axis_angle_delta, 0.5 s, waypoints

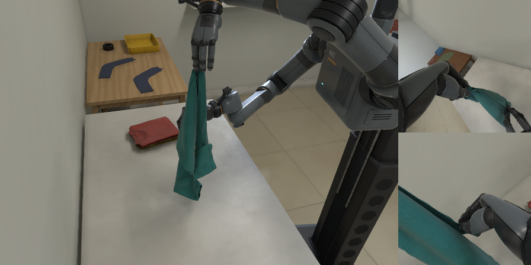R 618 -1 1076, 44 87 -23, 90 -44 3, 0, tips 15 38 124, 24 50 125, 6 48 125, -13 48 121. L 576 53 1324, 1 0 -100, -23 -97 0, 0, tips 16 -41 125, 24 -54 126, 6 -50 126, -13 -48 121. Base. Camera 657 858 1671, -8 -81 -58, -100 9 2

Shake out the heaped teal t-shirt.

right position: 0.8 -2.1 1.0; rotation: -0.72 -0.20 0.66 15.0; thumb: 0.4 2.3 -0.9; index: -0.1 -1.4 -0.6; middle: 0.0 -0.6 -0.3; ring: 0.0 0.0 0.0
left position: -1.8 -0.2 -0.4; rotation: 0.01 -0.01 -1.00 5.2; thumb: 0.3 -2.4 -1.0; index: -0.1 1.5 -0.7; middle: 0.0 0.9 -0.5; ring: 0.0 -0.1 0.0
base: 0.0 0.0 0.1
